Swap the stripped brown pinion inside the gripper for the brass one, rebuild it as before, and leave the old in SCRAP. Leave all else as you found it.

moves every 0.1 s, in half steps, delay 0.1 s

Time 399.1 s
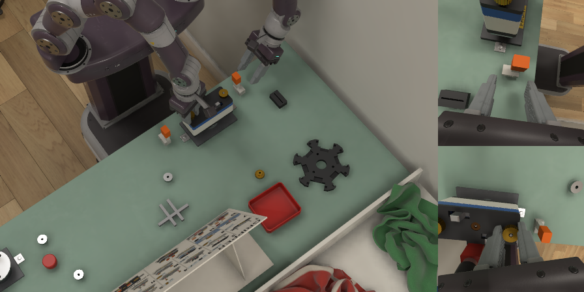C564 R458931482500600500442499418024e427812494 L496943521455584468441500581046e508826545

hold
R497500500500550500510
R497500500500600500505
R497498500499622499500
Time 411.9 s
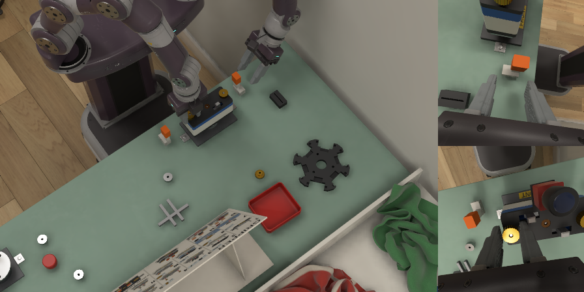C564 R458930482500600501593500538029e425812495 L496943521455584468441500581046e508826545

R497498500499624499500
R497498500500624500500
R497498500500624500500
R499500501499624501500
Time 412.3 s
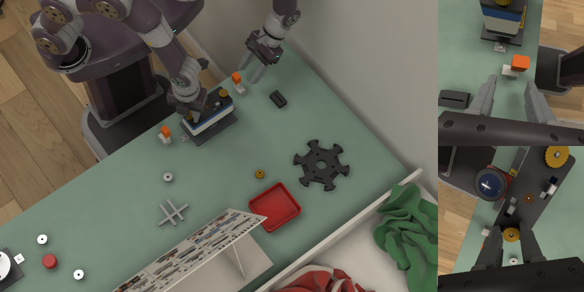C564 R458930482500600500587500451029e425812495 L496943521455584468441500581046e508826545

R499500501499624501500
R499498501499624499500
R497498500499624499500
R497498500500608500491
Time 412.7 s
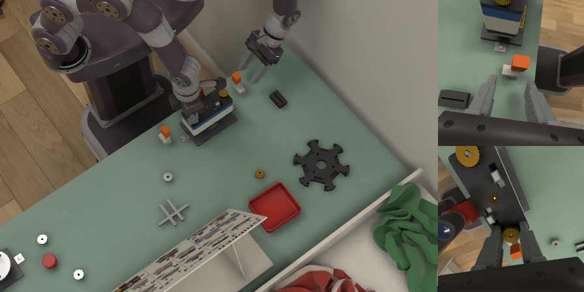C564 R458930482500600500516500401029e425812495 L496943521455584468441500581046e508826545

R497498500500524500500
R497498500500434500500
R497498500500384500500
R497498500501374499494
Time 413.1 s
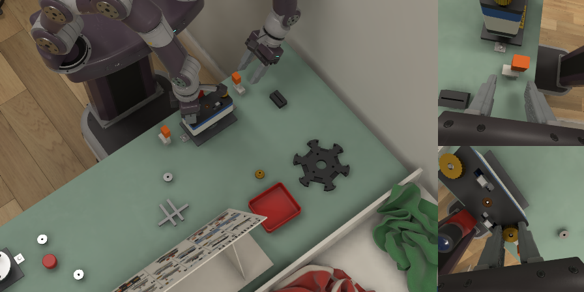C564 R458930482500600500538500408025e425812495 L496943521455584468441500581046e508826545

R497498500501374499500
R499498501500376500500
R499498501500376500500
R497498500501376499500
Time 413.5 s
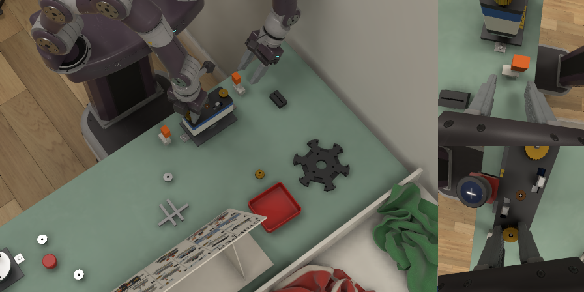C564 R458930482500600500596500473025e424812495 L496943521455584468441500581046e508826545

R496498501501376499500
R496498501500376500500
R496498501500374500500
R496498501500376500500
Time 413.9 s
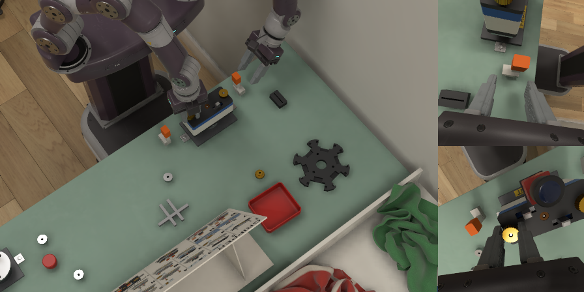C564 R458930482500600500581500559025e424812495 L496943521455584468441500581046e508826545

R496498501500376500500
R496498501501376501500e509496498 Le499500501
R496498501501376501500
R496498501500376500500
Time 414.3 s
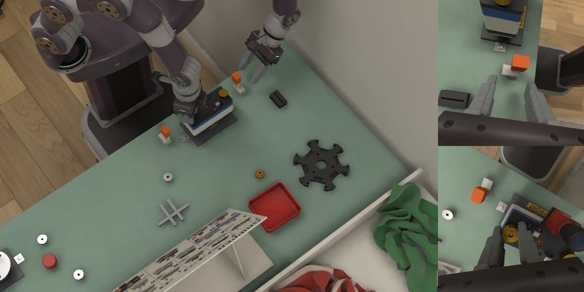C564 R458930482500600500505500600025e425812495 L496943521455584468441500581046e507826545

R496498501500376500500
R496498501501376501500
R496498501501374501500
R497498500500376500500
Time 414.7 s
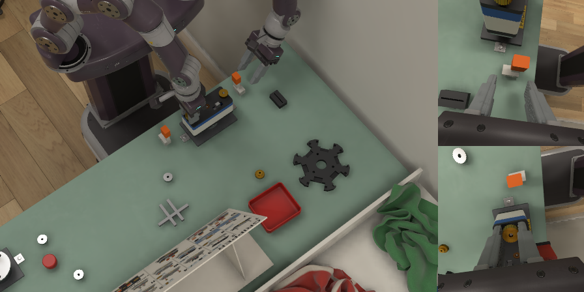C564 R458930482500600500425500566025e425812495 L496943521455584468441500581046e507826546

R497498500500376500500
R497498500501374501500
R497498500503374500500
R497496500501376499500
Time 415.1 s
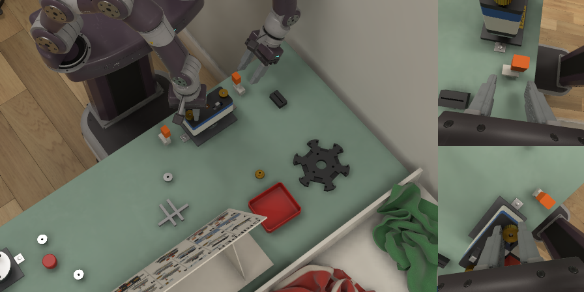C564 R458930482499600500402499482025e425812495 L496943521455584468441500581046e507826545

R497494500500376497500
R497494500500384500500
R497496500500426500500
R499496501500470500500
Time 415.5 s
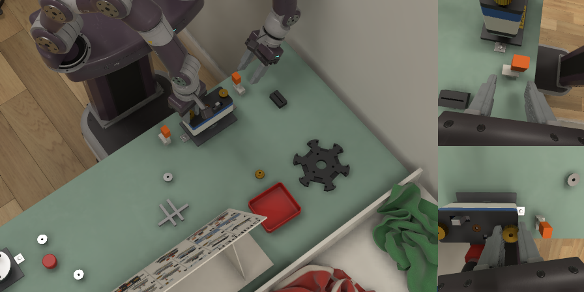C564 R458930482500600500441499419025e425811495 L496943521455584468441500581046e507826546

hold
hold
R497488500 L500490500497506494492
R496476498500502500500 L501484499495514491500
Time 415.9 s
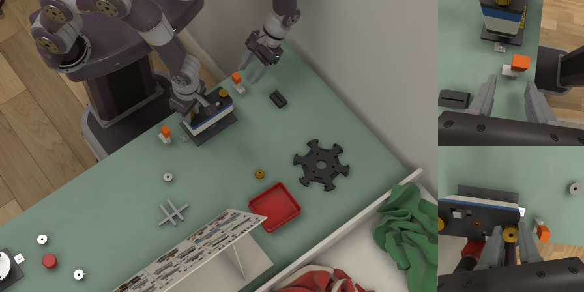C564 R458929482500600500443499418025e424811495 L496942521456584468443501582038e507826546

R490470492500514500500 L500476497489528485500
R482474484500526500500 L499470496484540479500
R474488472500544500500 L498468491481552474500
R472502463500558500500 L495468488482560471500
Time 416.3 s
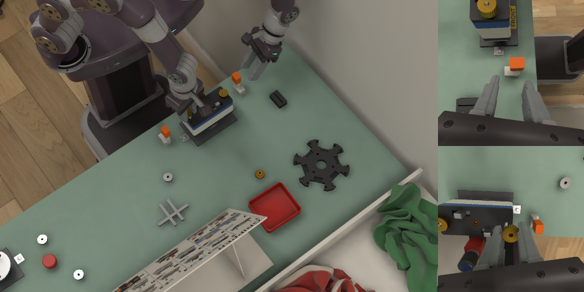C564 R455924479500600500429500429025e420808494 L497937520460587471468517593038e501820546

R473512462500570500500 L492470485480566469500
R475518463499574501500 L492474485479566471500
R480522467497576500500 L489478485480568472500
R484524471497578500500 L488480487483568472500
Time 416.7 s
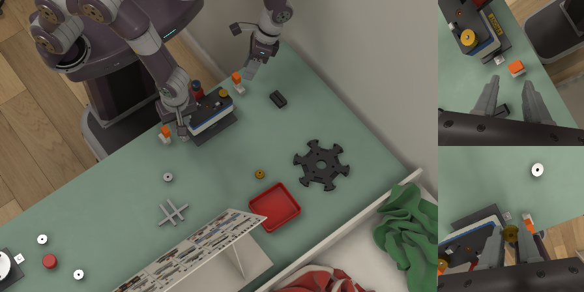C564 R450928471500600500403500474025e420810489 L495932517466591475519532593038e493815545

R489528473497578500500 L488482487483570472500
R491530476500576500500 L488484487484570474500
R497532479500576500500 L487484485486570475500
R499534482500576500500 L487484485488570475500
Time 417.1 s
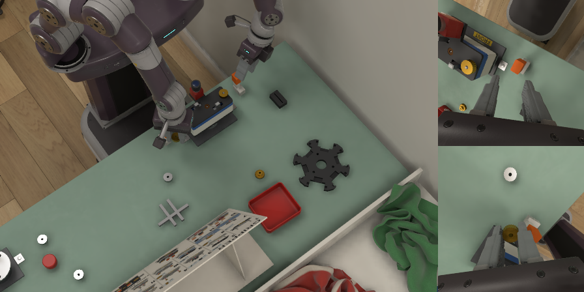C564 R449934465500600500405500530025e422815484 L493928514472594480567534566038e485812544

R504538483497576500500 L485486487488570475500
R508542488497578500500 L485488487490572477500
R512546492499576499500 L485488487491572478500
R514548495500568500500 L485488487492572480500
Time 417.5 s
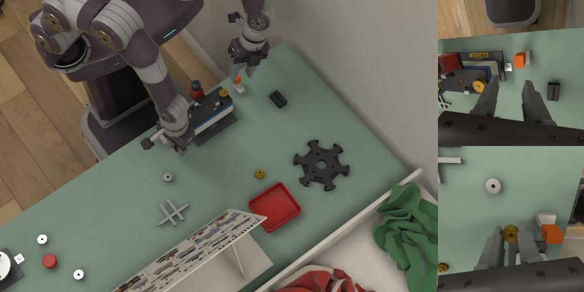C564 R450944463499600500435500576025e427822480 L491926511479597485595523520038e479810544

R511550498500550500500 L484490485494572481500
R508548500499532499500 L484492485494574481500
R501536501499516499500 L484492485497574481500
R499522501499506499510 L482490484498572483500
